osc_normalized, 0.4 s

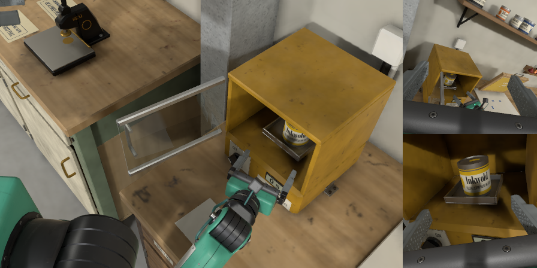R 461 -529 164, 90 -43 -11, -43 -90 -1, 110. L 446 -58 585, 34 -94 -7, -89 -35 30, 110. Camera -135 -410 983, 64 5 -77, 7 -100 0

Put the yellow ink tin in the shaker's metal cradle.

done
